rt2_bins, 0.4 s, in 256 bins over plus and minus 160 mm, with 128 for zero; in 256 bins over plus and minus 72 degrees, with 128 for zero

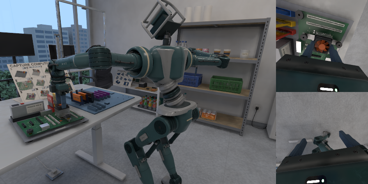R 140 -498 167, 1 1 -100, -91 -42 -1, 110. L 222 601 98, 1 0 -100, -99 -11 -1, 49. Base. Camera -645 826 413, 72 -64 -28, -66 -75 3

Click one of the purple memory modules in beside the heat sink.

0 128 128 128 128 128 128 0 129 127 134 129 128 128 107 128 128 128
